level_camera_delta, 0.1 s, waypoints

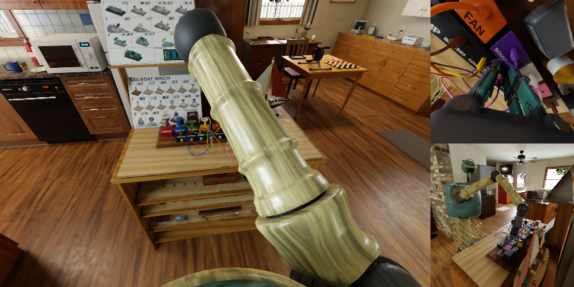R 106 529 818, 17 97 -18, 74 0 67, 19. Base. Head -29 39. Camera 619, 0 64 77, 100 0 0

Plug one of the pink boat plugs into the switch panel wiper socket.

R490460510500500500500 B500500500 E499497
